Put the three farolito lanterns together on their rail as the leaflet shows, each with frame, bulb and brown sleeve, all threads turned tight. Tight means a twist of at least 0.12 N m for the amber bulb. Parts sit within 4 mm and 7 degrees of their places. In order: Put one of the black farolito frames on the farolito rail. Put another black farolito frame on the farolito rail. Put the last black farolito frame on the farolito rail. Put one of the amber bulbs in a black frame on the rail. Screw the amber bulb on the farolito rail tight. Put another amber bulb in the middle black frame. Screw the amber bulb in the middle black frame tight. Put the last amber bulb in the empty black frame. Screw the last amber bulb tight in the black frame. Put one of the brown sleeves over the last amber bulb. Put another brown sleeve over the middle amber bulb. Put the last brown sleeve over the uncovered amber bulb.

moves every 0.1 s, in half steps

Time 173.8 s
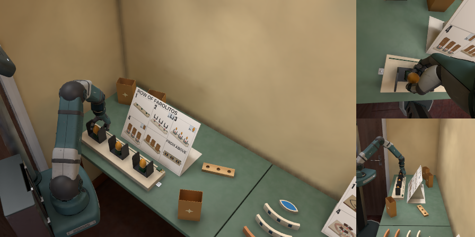C544 R398837568442580483576560523032t516525624i525571625m506572625e404717502

hold
Rt499510498i499495499m500495499
R502498497500502500500t500504500i500498500m500498500
R502498497500496500500t500499500i500501500m500501500
R499498502497456500500t500497500i500503500m500503500
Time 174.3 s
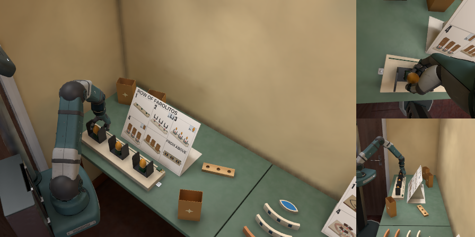C544 R398837568442580483576560524034t517523625i525572626m506572625e404717502

R495500506497412500500
R493500509500390500500
R491500508502386501500m500499500
R488500506502386501500t500499500m500499500
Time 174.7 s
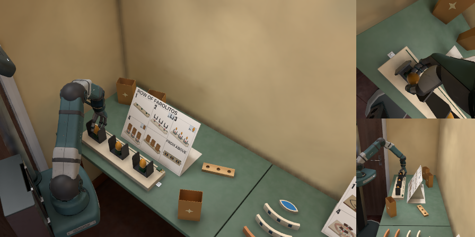C544 R398837568468580449543561567039t516521625i525575625m506575625e403721505

R489500504500392500500t499505500i499495500m500495500
R494500501500430500500m500499500
R498498499500478500500t499505500i499495500
R504498498500540500500t499503499i500499499m500498499
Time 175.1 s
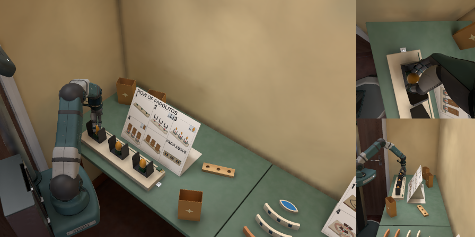C544 R397836568495580440507561579034t516524625i524572626m506574626e401723507

R510500497500590500500t500508498i499495499m500494498
R512500494500614500500t501510498i499494499m500492498
R512498492500616500500t502511497i499494499
R509498489500614500500t501511497
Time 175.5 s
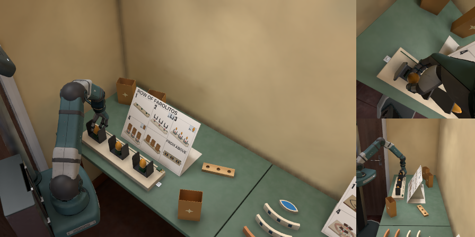C544 R398837568458580457556560557032t516525624i524572625m507573625e404720504

R507498488500608500500t501509498m500494499
R506498489500572500500t500503500i500498500m500498500
R504498495500522500500t499498500i500501500m500501500
R499498502497458500500t499497500i500503500m500503500
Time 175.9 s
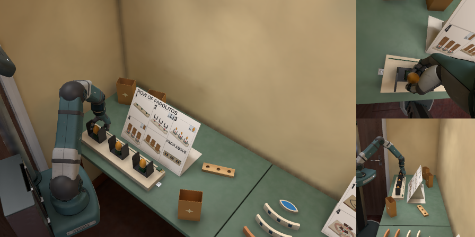C544 R398837568443580481576560525035t516523624i525573626m507574626e404717502

R497500507497410500500
R494500508500388500500
R489500507502384501500t500498500m500499500
R488500506500384500500
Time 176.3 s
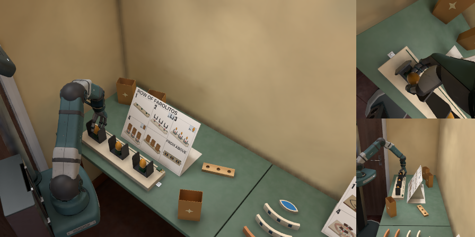C544 R397837568473580446536560571039t516521624i525575626m507575626e403721505

R489500504500392500500t499505500i499494500m500494500
R493500502500430500500t499505500m500499500
R498498499500478500500i499494500
R505498497500540500500i500498500m500497499
